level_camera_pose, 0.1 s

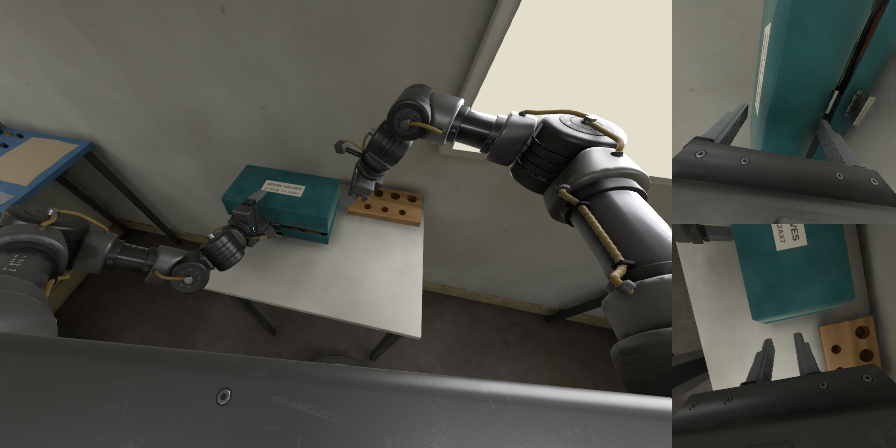R 32 512 445, -37 92 8, 21 0 98, 28. L -221 579 461, 19 39 90, -9 92 -38, 96. Base. Head 5 55. Camera 694, 0 82 57, 100 0 0
R508628361463592508521500598028 L445645365519539590491592462096 B500500500 E500500

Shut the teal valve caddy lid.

R508628361463592509522500598028
